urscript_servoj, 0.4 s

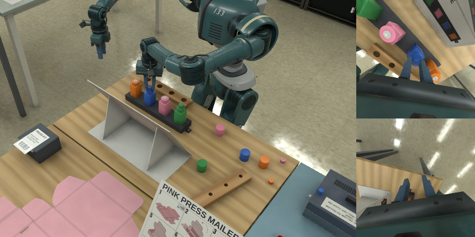R joints 92 53 -102 91 -88 79 77, 497 -299 1012, 0 2 -100, -64 -77 -1, 33. L joints 87 10 -103 99 -95 78 -36, 382 -24 980, 1 1 -100, 81 -58 0, 20. Torso joints 498. Base. Camera 934 1147 2050, -37 -61 -70, -88 48 4
servoj([1.6017, 0.9281, -1.7827, 1.5827, -1.5393, 1.3752, 1.3406]) # right
rq_move(179) # right
servoj([1.5225, 0.1829, -1.7906, 1.7282, -1.6641, 1.3608, -0.6274]) # left
rq_move(208) # left
set_torso([0.498])
set_base([0.000, 0.000, 0.0000])

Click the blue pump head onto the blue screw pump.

servoj([1.6038, 0.9301, -1.7822, 1.5868, -1.5392, 1.3770, 1.3425]) # right
servoj([1.5370, 0.1858, -1.7797, 1.7383, -1.6486, 1.3756, -0.6229]) # left
rq_move(255) # left
set_base([0.000, 0.000, 0.0003])
